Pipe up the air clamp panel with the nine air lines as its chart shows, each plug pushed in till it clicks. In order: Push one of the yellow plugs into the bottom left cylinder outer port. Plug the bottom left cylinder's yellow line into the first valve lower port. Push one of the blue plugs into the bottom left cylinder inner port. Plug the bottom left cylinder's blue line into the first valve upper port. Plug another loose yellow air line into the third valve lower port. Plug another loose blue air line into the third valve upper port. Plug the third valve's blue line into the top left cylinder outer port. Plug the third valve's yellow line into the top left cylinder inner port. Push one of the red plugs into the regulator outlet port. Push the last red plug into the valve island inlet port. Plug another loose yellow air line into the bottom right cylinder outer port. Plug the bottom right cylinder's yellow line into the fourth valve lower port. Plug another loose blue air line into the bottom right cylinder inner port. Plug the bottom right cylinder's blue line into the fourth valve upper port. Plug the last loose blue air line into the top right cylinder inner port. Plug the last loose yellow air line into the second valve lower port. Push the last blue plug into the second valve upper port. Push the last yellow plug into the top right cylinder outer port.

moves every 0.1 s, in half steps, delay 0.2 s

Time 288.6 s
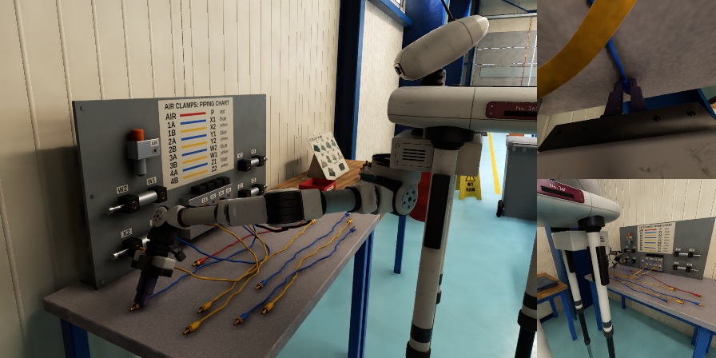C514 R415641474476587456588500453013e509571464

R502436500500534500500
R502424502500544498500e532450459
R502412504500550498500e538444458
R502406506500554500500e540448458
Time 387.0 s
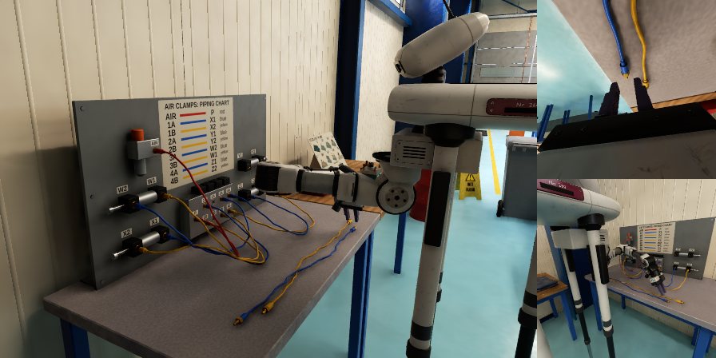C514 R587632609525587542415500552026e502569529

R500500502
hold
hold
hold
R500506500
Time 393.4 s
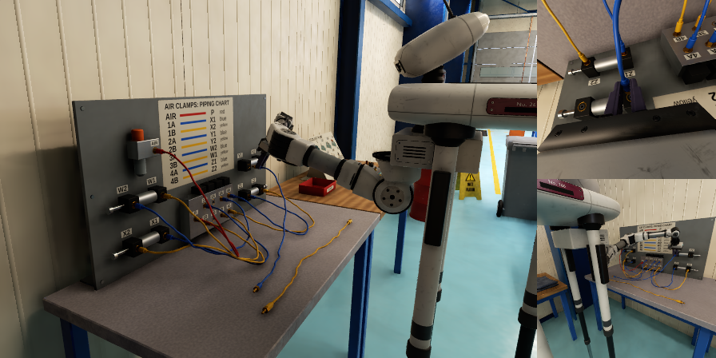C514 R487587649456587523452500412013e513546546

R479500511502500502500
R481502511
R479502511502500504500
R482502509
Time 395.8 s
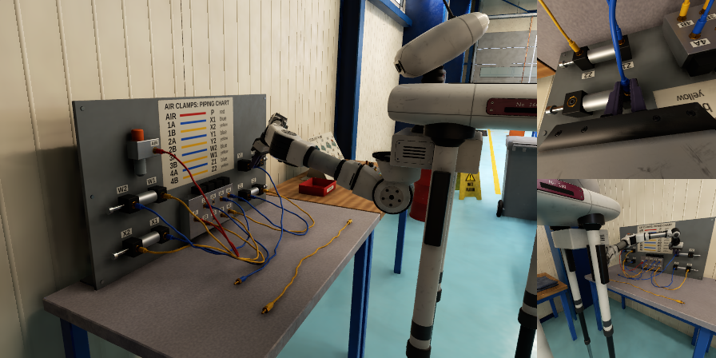C514 R482587652454585526452500412016e513547548

R500498500
hold
hold
hold
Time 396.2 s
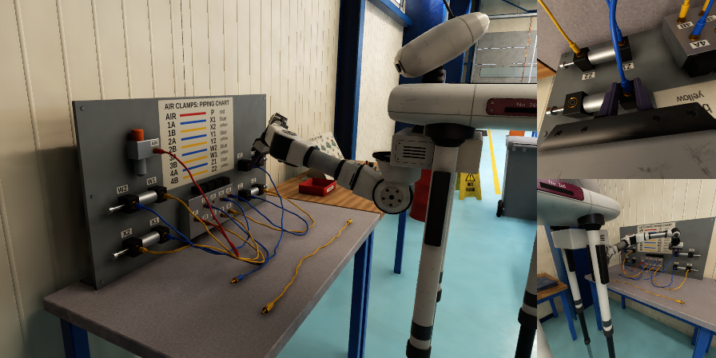C514 R482587652454585525452500412026e513547548

hold
hold
hold
hold
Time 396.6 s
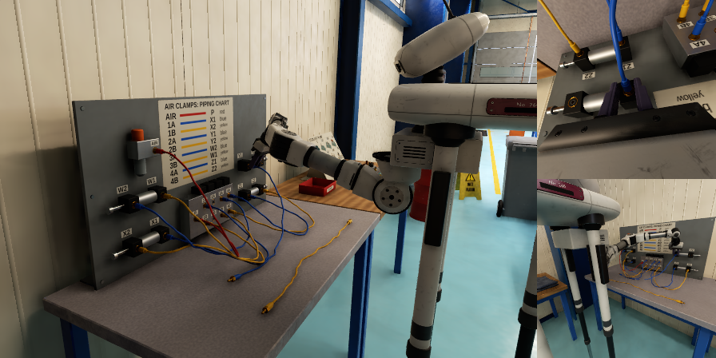C514 R482587652454585525452500412026e513547548

hold
hold
hold
hold
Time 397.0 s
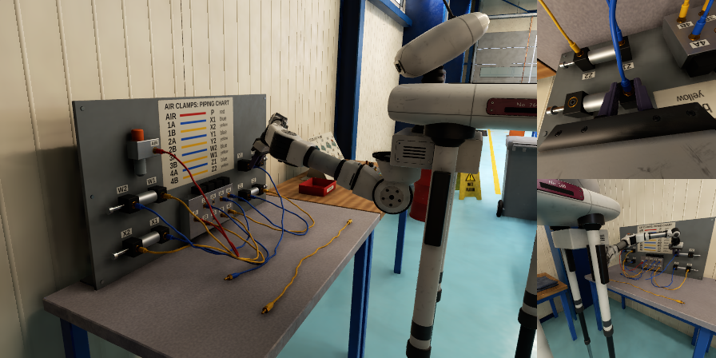C514 R482587652454585525452500412026e513547548

hold
hold
hold
hold
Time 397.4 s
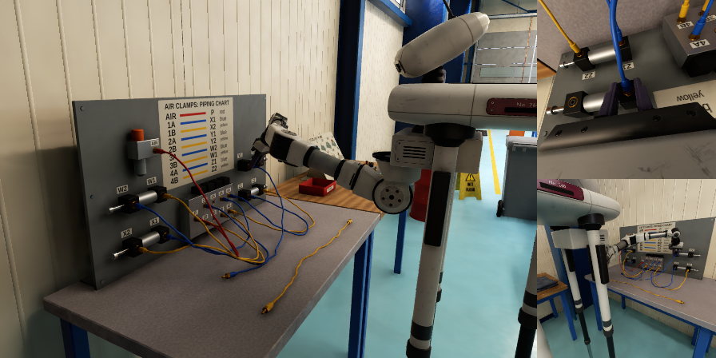C514 R482587652454585525452500412026e513547548

hold
hold
hold
hold
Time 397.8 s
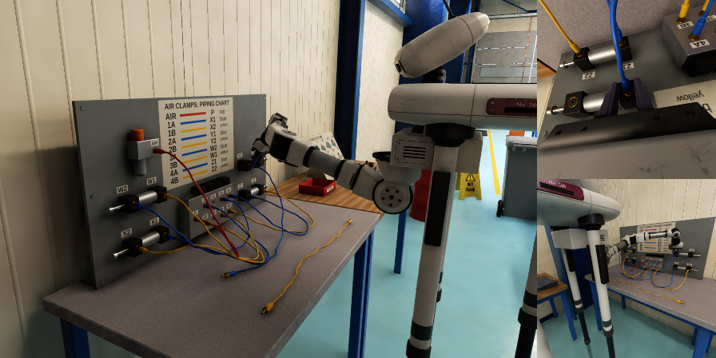C514 R482587652454585525452500412026e513547548

hold
hold
hold
hold
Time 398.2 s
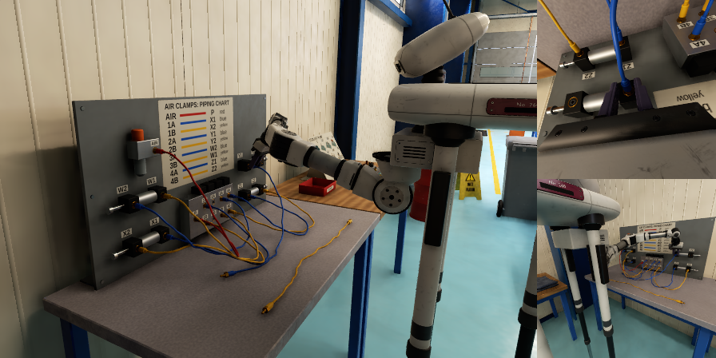C514 R482587652454585525452500412026e513547548

hold
hold
hold
hold
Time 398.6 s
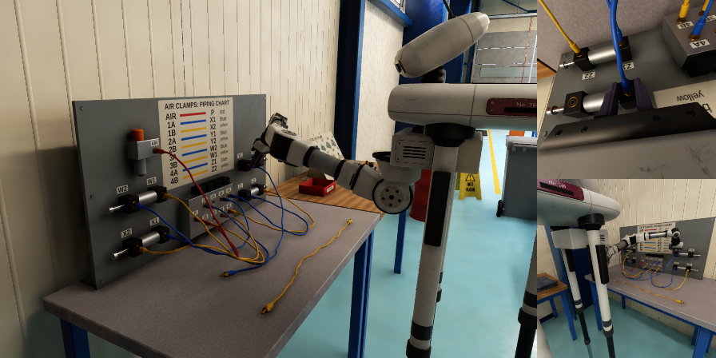C514 R482587652454585525452500412026e513547548

hold
hold
hold
hold
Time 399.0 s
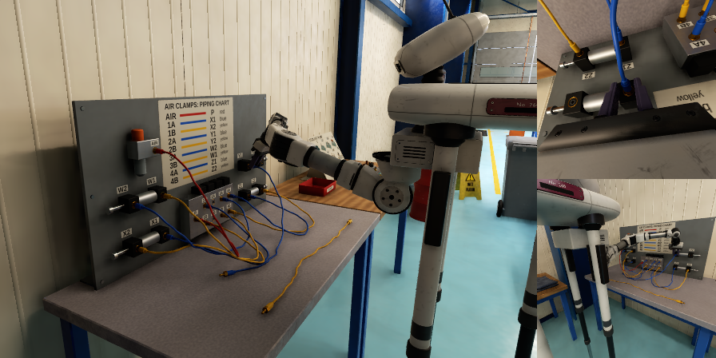C514 R482587652454585525452500412026e513547548

R502490498
R504474496
R509452482500494500500
R514440465498486500500
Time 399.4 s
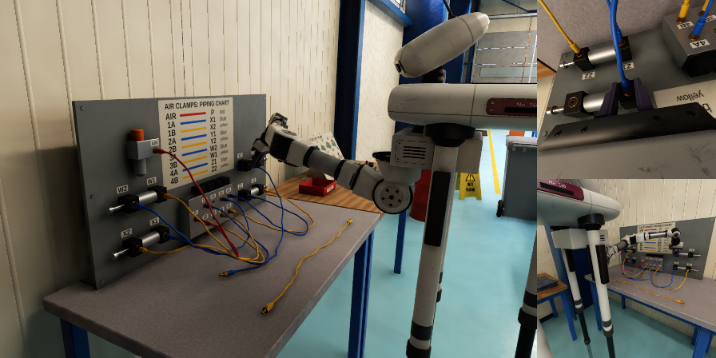C514 R483584651454585525452500412026e513546547

R521444431498478498500e488478459
R523460399500470498500
R519488377500466500500
R518512371500464500500
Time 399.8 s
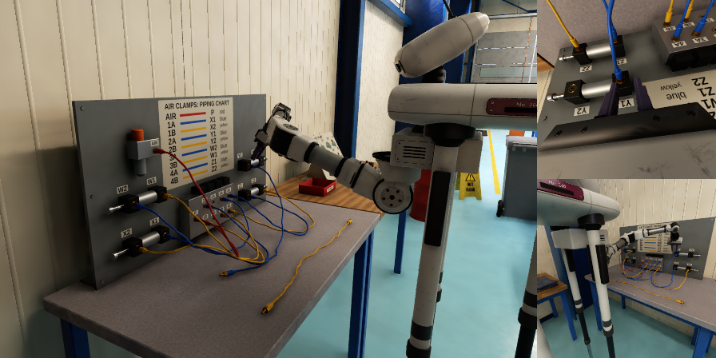C514 R486574641452586520462500408026e511541539

R516530371498464498500e476496409
R516538371498464498500e482498409
R514544370498464498500e486502411
R514546370498464498500e490502411
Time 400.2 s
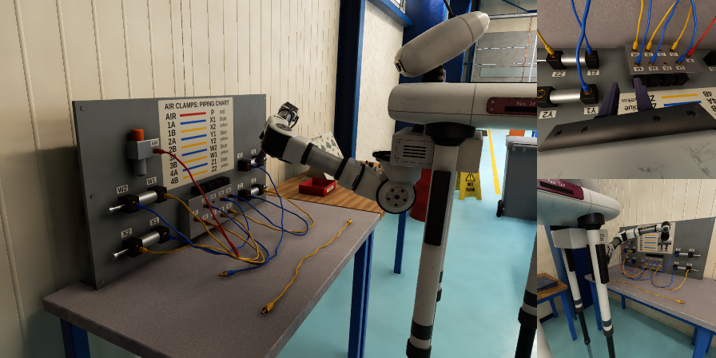C514 R490578612448585506489501401026e506540520

R514546370498462498500e498492412
R514548370498462498500e502496410
R514548372500464498500e504506410
R514548372500464498500e504516408
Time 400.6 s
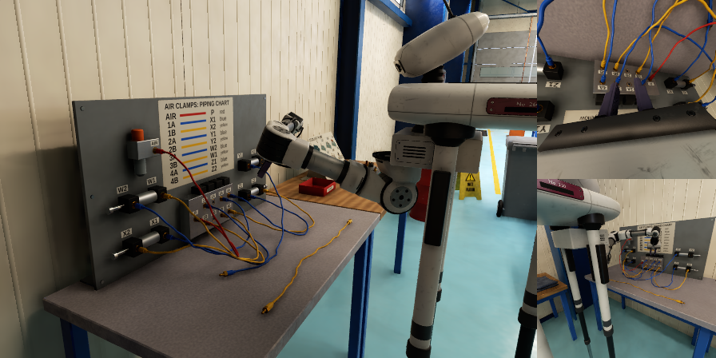C514 R493587586449586493514500401026e505539502

R514546370498464498500e510514408
R514546370498464498500e516516407
R514548372500464498500e522518405
R514548372500462498500e528518403
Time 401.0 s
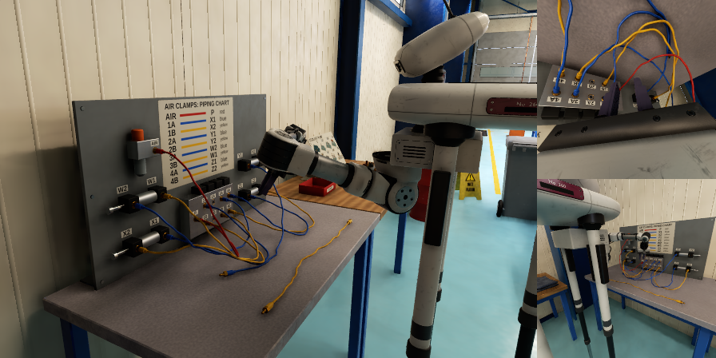C514 R496596560452586481538500408026e507542483

R514546372500462498500e536516404
R514544372500464498500e550502404
R514544374500466498500e558502404
R514546372498464498500
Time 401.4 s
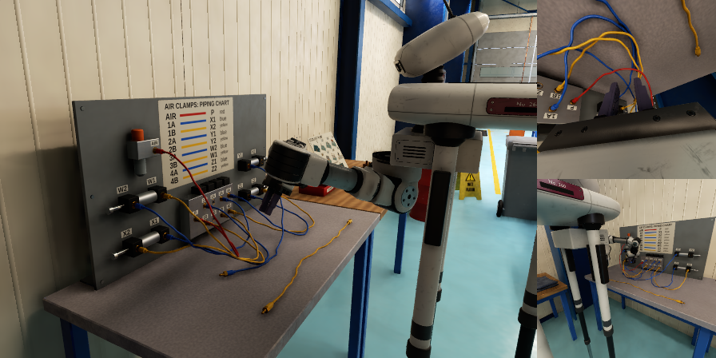C514 R498604537458586471558501419026e515545462

R512546374500464498500
R512546374500466500500
R511546376500466500500e582520418
R509548378498466500500e583516426
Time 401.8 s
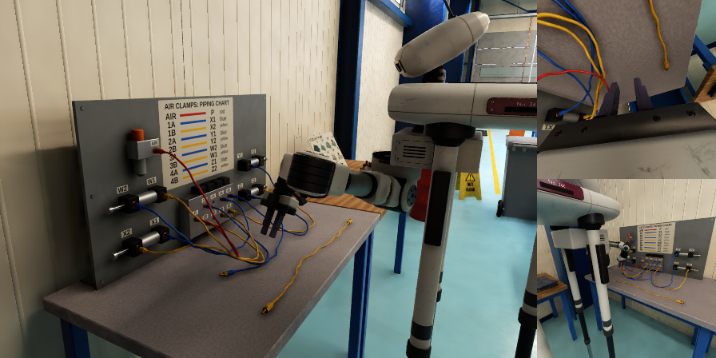C514 R500615508469587461578501438026e529549443

R507550380498466498500e583522434
R505550386500468498500e578524447
R500546404500472500500e564520459
R497542426500478502500e545516474
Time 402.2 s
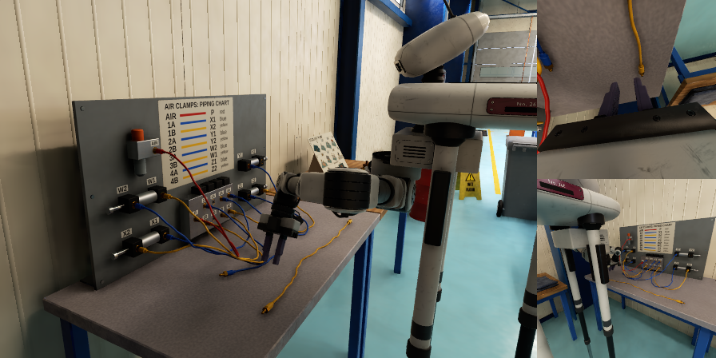C514 R502624486478587455590500456026e546554429

R496532452
R495522470500496500500
R497510486
hold
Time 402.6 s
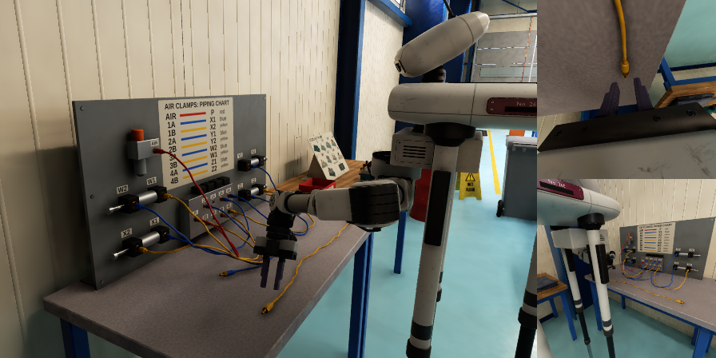C514 R501632472484587453595500468026e554556424

hold
R500500500
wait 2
R500506502
R498514502
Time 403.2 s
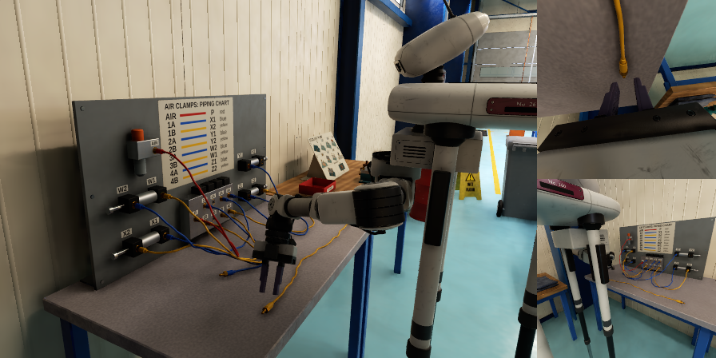C514 R501633471484587453595500468026e554557424

R498528502
R498536502498500500500
R500538502
R500532500
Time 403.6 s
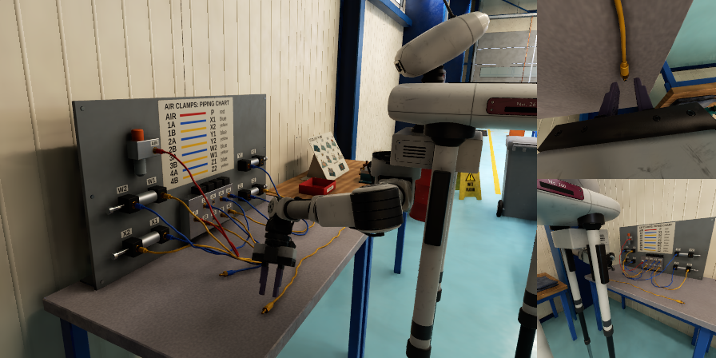C514 R501638471484587453595500468026e552560424

R500524500
R502516500e496504502
hold
R500502500
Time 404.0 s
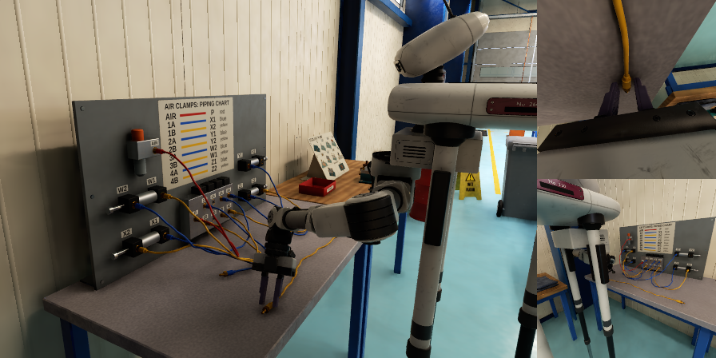C514 R501643472484586452595500468026e550563425

hold
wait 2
R500500500500498500474
hold
R500500500500500500500
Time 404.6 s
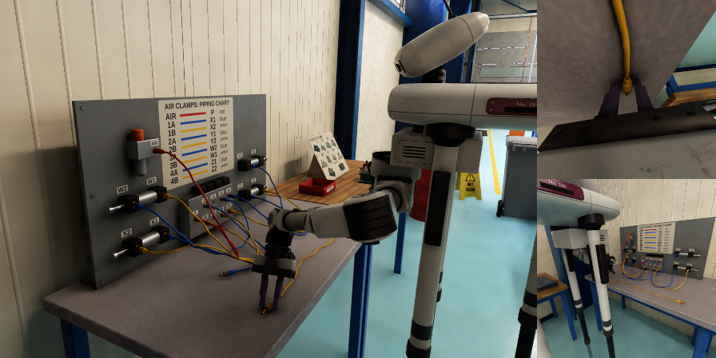C514 R501643472484586452595500468026e550563425

hold
hold
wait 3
R500492500
R500480500
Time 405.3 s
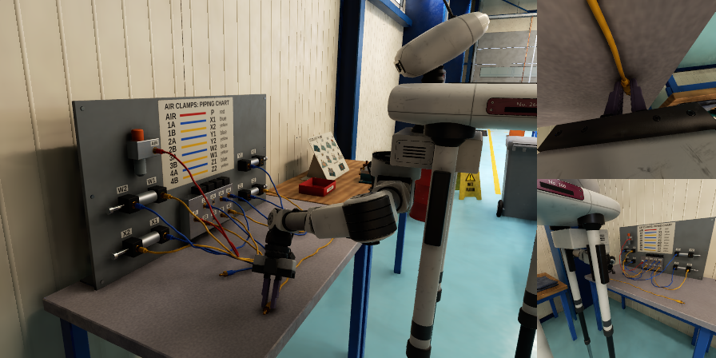C514 R501643472484586452595500468013e550563425

R500460500500506500500
R498442502500514500500
R494420504500520500500e530444497
R492402510500526500500e538434498
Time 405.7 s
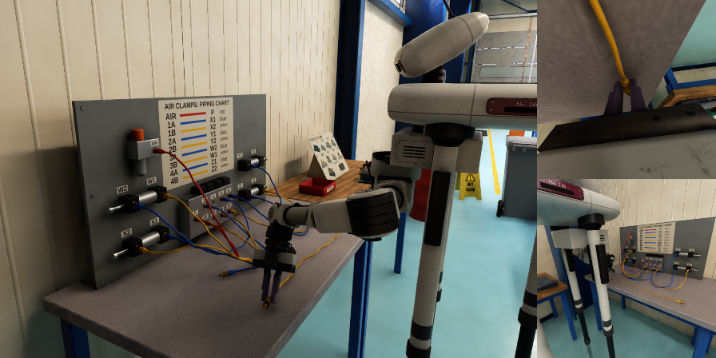C514 R501634472481586453593500462013e553559424

R485388515502530500500e540434504
R477380525502534500500e536440506
R468382537500534500500
R462388548500534500500
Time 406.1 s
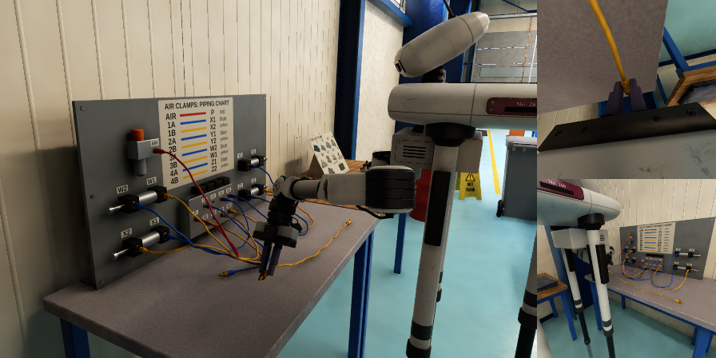C514 R497610476471587459582500443013e561545425

R453398566500536500500
R450410580500536500500
R450426596500536500500e422498537
R451440606500536500500e412504546
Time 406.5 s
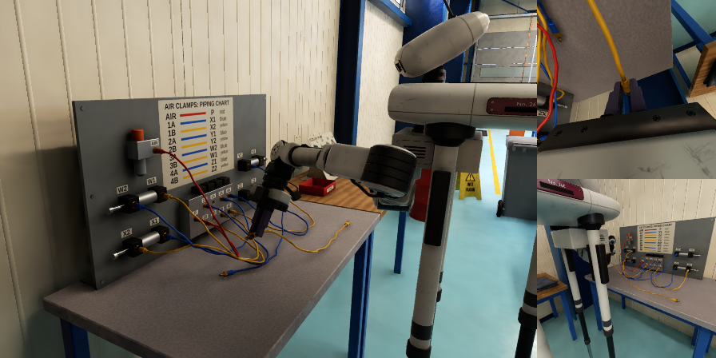C514 R490592487463587466567500426013e556538429

R455454616500536500500e411494556
R459464622500536500500e419482564
R464474627502536500500e423484571
R466484627502536500500e429490573
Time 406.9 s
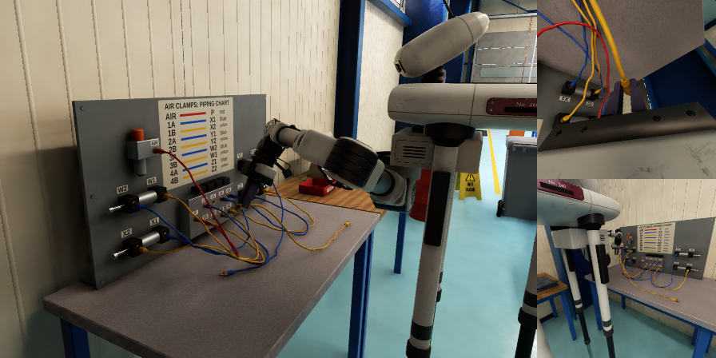C514 R480582510456587476547499412013e538537441

R468492629500536502500e425506575
R470500631500536502500e416534578
R472512631502536500500e422538581
R474520629502536500500e438524581
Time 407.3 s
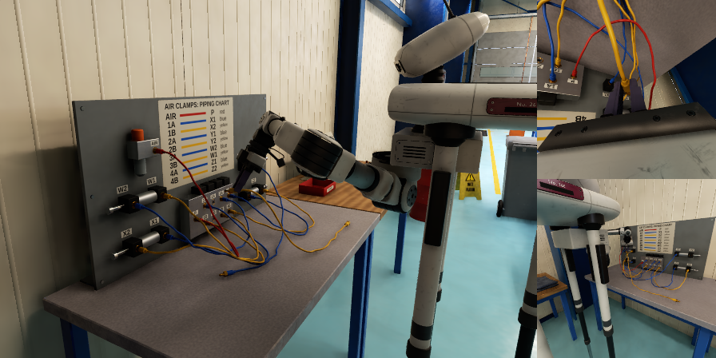C514 R474579537451586488523499403013e522538457

R476530625500536502500e448520580
R477542621500536502500e452528580
R477560613502536500500e459538570
R477576603502536500500e465542561
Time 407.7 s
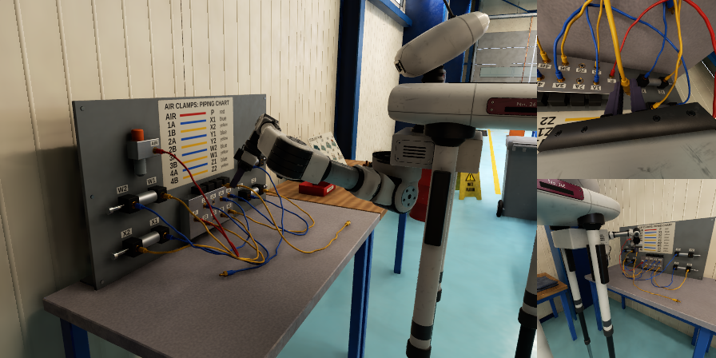C514 R469585563450587500498499400013e510543474

R480594587502536500500e470554547
R481604573500536500500e475562533
R477612557500536500500e479570523
R474612545502534500500e485568511
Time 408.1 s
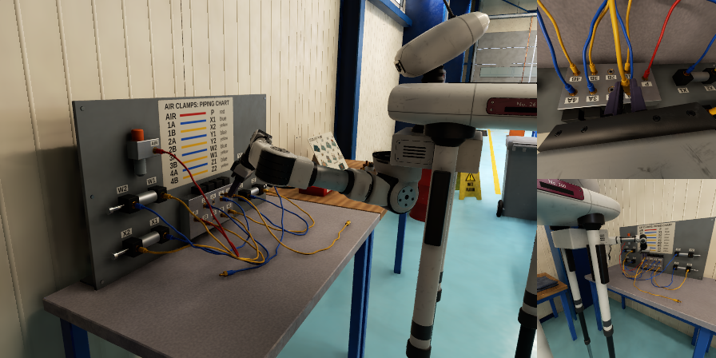C514 R464603582452587513472499404013e503554485

R473600531502528500500
R473580519500520500500
R479554511500512500500
R486532507
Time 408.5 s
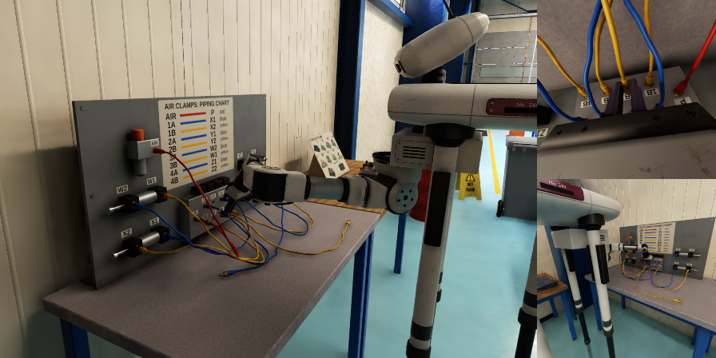C514 R459623590456587523454500411013e501566488

R490514504
hold
hold
R500500498
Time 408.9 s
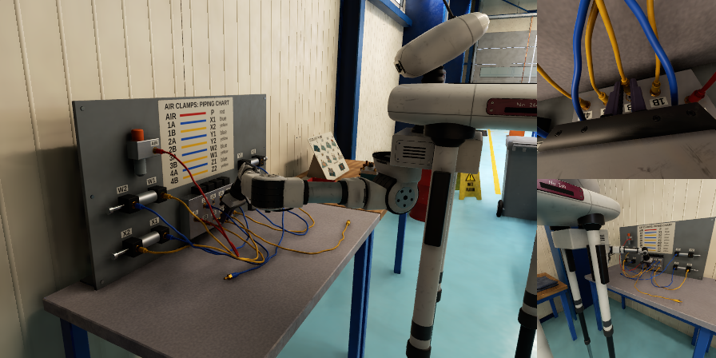C514 R457627591456587524452500412013e500569489

hold
hold
hold
R496502504
R490502510
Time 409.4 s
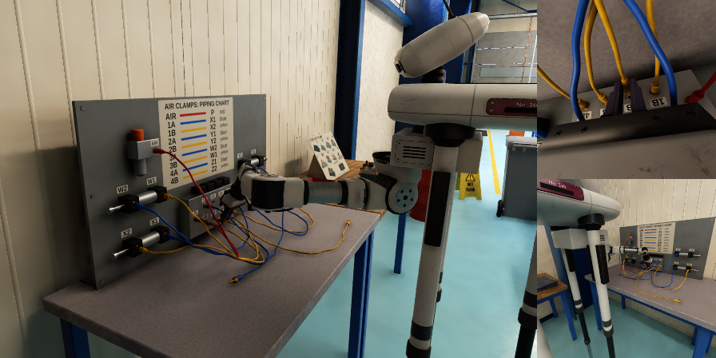C514 R457627591456587524452500412013e500569489

R483502511
R481500511e497496516
R479500511502500502500
R477500511
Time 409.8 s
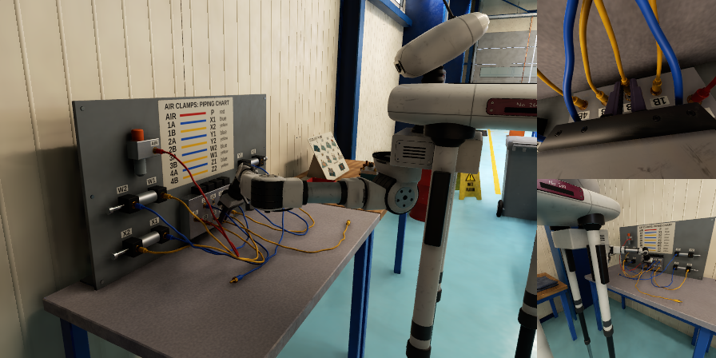C514 R454627593457587524452500412013e500569492

R477502511
R477502511502500504500
R475502513
R473504513504500506500
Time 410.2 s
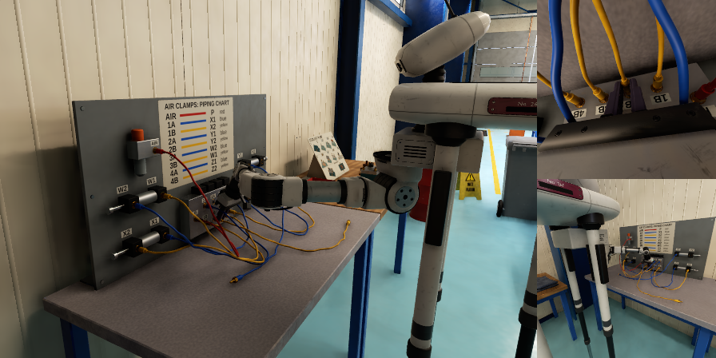C514 R452627594457587524452500412013e500570494

hold
hold
R490504504
R496504500
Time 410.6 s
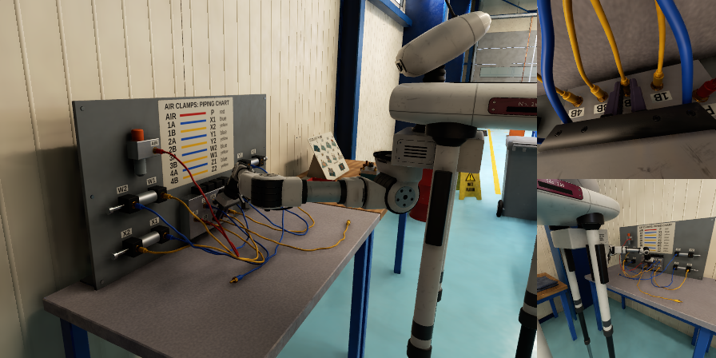C514 R451627594456587524452500412013e500570494

R500504498
R502504498
hold
hold
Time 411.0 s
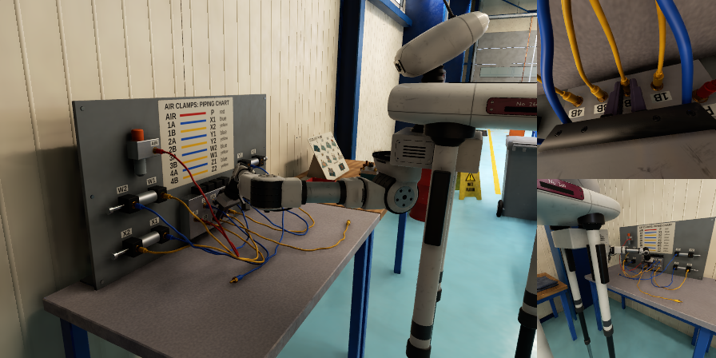C514 R451627594455585525452500412013e500570493

hold
R500500500
hold
hold
hold
R500500500500500500513
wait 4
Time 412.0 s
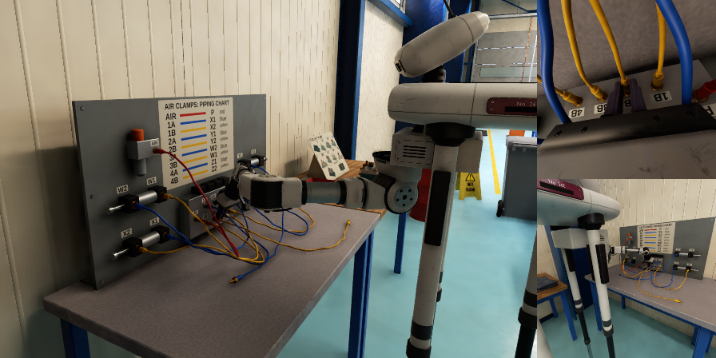C514 R451627594455586525452500412013e500570493

hold
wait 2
R504490498
R508476494500498502500
R515452487500492502500
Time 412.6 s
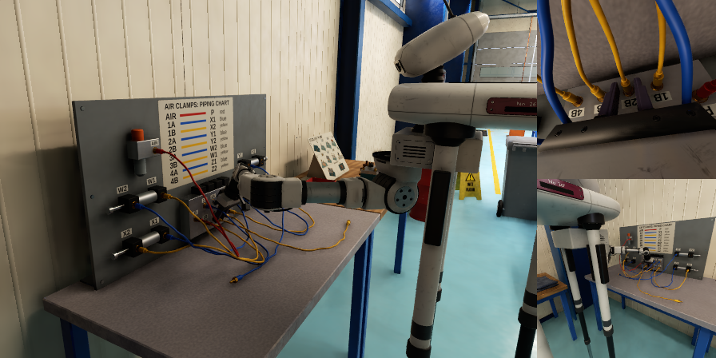C514 R451627594455586525452500412026e500570493

R521432477500486500500e505460486
R536420454500476498500e511444468
R551422430500466500500
R564442409498462500500
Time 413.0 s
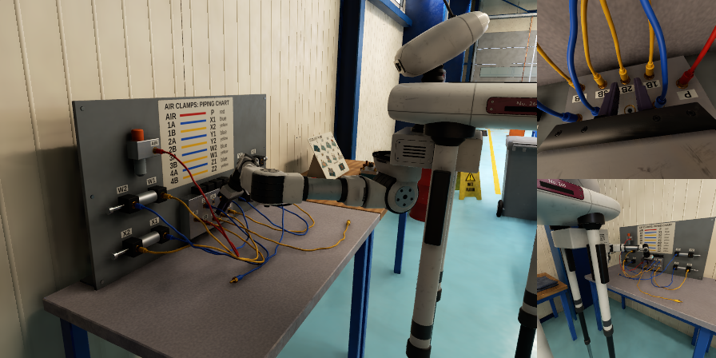C514 R457612587451585519464500407026e501562489

R567462395498460498500e525464431
R567484385500458498500e529474427
R565494381500458498500e536476419
R562500377500460498500
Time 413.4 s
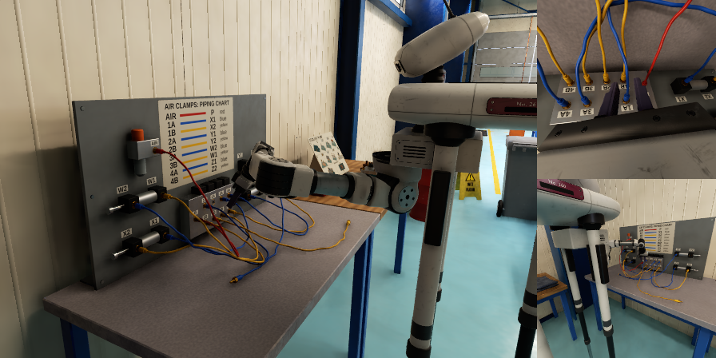C514 R469605569448585507487500401026e506555475

R558504374498458498500
R554512372498458498500e548496420
R550522372498458498500e554498418
R546534374500458498500
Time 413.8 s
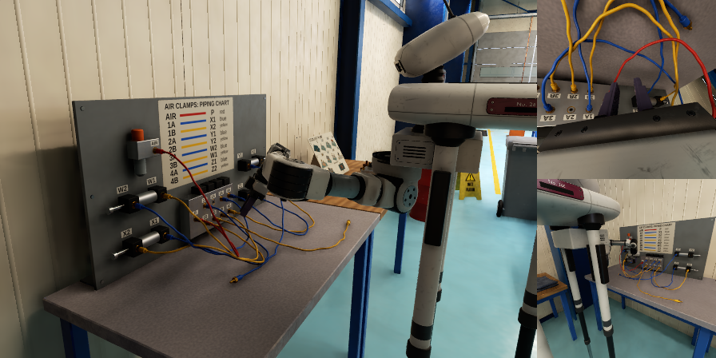C514 R481606543449586492516500401026e515553458

R545548378500458498500
R541562384500458498500
R535572391498460498500e553528442
R510582410498462498500e536532460
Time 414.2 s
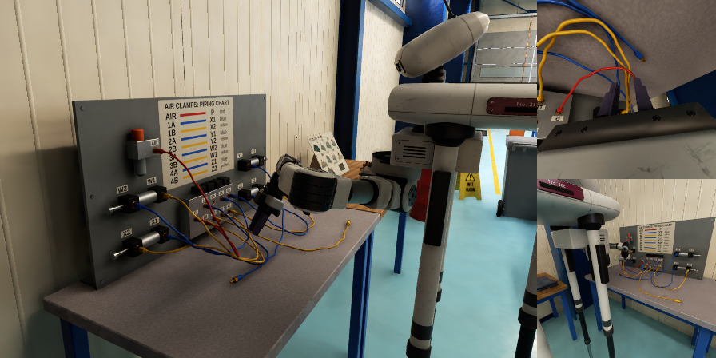C514 R490615518454586478544501410026e527557442

R483586435500462498500e511540484
R455570474500468500500
R442544503498476500500
R451520518
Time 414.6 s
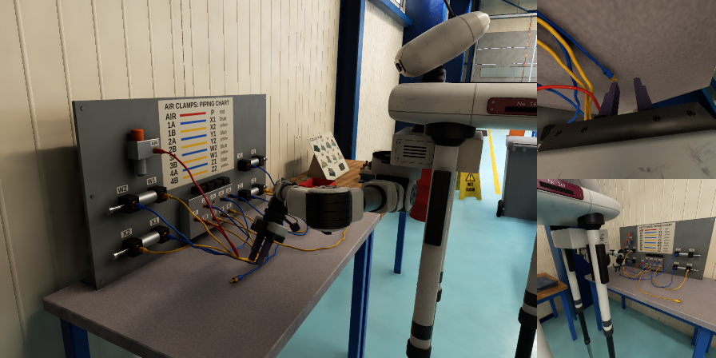C514 R486632505463586466567500426026e530565438

R467510517500496500500
R484502509
hold
hold
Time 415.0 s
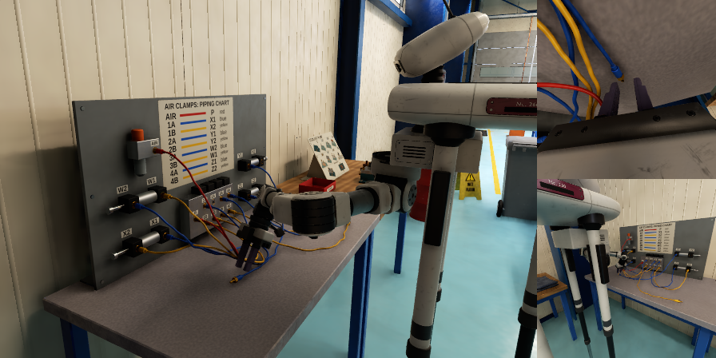C514 R480634508464586464570500429026e524568443

hold
R500500500
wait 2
R496504502500498500500
R492510506500496500500
R490522508500492500500e485506513
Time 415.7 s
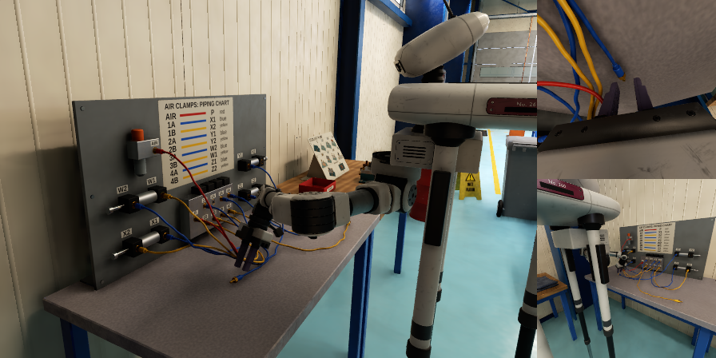C514 R480634508464586464570500429026e524568443

R490530506500488500500
R492534504500490500500
R496532504500492500500
R498522502
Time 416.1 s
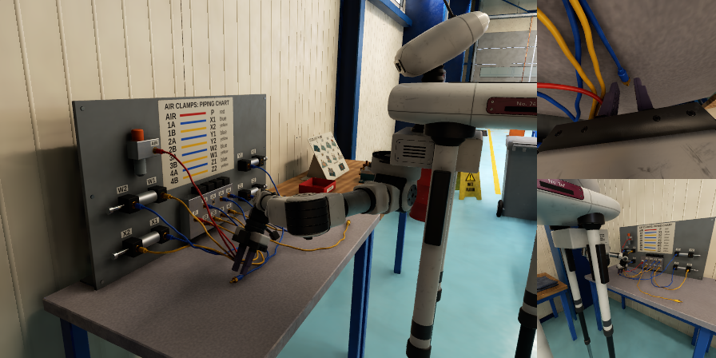C514 R478641509467586462575500434026e521571447

R500514500
hold
R500502500
hold
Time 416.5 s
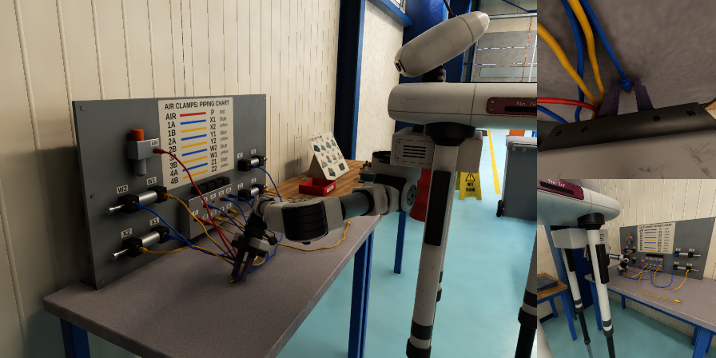C514 R477643509467586462576500435026e520573447

hold
hold
R500500500500500500474
hold
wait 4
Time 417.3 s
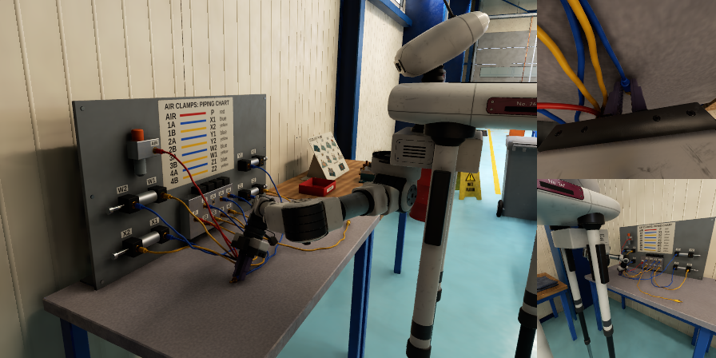C514 R477643509467586462576500435013e520573447

hold
hold
R508496496
R516490495502502500500
R531476489502508500500
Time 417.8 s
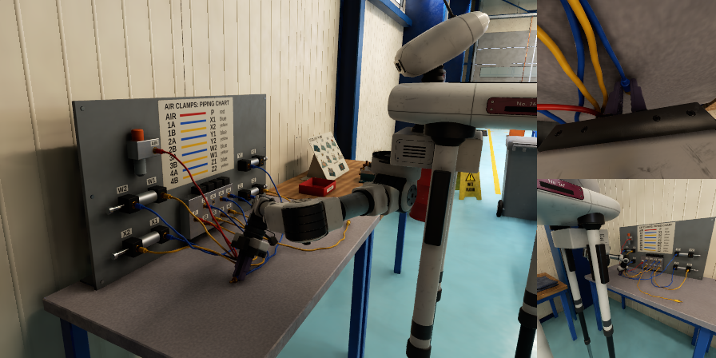C514 R478643509467586462576500435013e521573447

R545462486500516500500e534470463
R555438486500524500500e544452460
R556416494500532498500e550440460
R541396516500536498500e537438476
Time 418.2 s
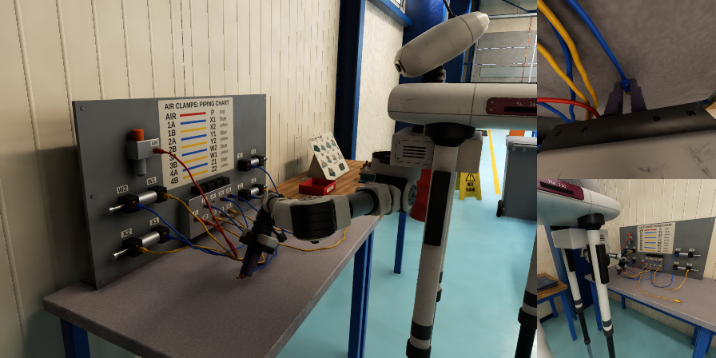C514 R486635507463586466569501427013e527567440

R522390543500540498500e516442497
R503400578500542498500e481450527
R489418604500544500500e456460552
R481440623500544500500e437470571
